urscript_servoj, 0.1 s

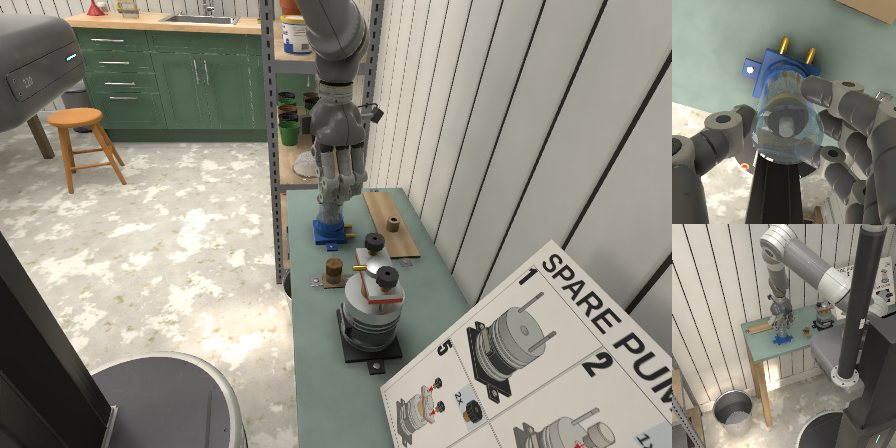R joints -42 53 -33 111 44 38 40, 543 125 122, 1 0 -100, 21 -98 0, 49, tips 0 -35 176, 30 21 176, 0 38 179, -30 22 176. Torso joints 925. Base. Camera 394 -486 481, 21 78 -59, 97 -22 6
servoj([-0.7323, 0.9291, -0.5753, 1.9297, 0.7684, 0.6595, 0.7043])
rq_move(173)
set_thumb([0.000, -0.035, 0.176])
set_index([0.030, 0.021, 0.176])
set_middle([0.000, 0.038, 0.179])
set_ring([-0.030, 0.022, 0.176])
set_torso([0.925])
set_base([0.000, 0.000, 0.0000])

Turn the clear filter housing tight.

servoj([-0.8058, 0.9779, -0.6772, 1.9273, 0.8691, 0.7455, 1.0658])
rq_move(197)
set_thumb([0.000, -0.005, 0.165])
set_index([0.030, 0.015, 0.173])
set_middle([0.000, 0.013, 0.173])
set_ring([-0.030, 0.014, 0.174])
set_base([0.000, 0.000, -0.0002])
